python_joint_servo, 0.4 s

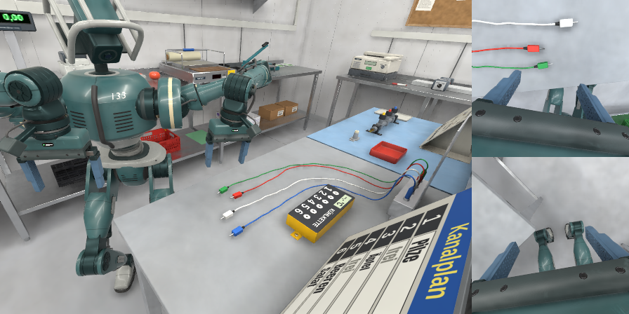R joints 109 13 -87 90 -71 97 -101, 416 8 144, 0 0 -100, 0 -100 0, 110. L joints 4 110 9 118 120 -91 43, 325 368 129, -4 -11 -99, 24 -97 9, 93. Torso joints 295. Base. Camera 889 270 465, -85 19 -49, 19 98 6
right.servo_j([1.901, 0.228, -1.522, 1.574, -1.246, 1.689, -1.768])
right.gripper.move(0.110)
left.servo_j([0.067, 1.925, 0.152, 2.055, 2.099, -1.581, 0.746])
left.gripper.move(0.093)
torso.move(0.295)
base.move(0.000, 0.000, 0.000)

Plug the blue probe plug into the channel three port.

left.servo_j([-0.049, 1.956, 0.175, 1.908, 2.215, -1.524, 0.887])
left.gripper.move(0.081)
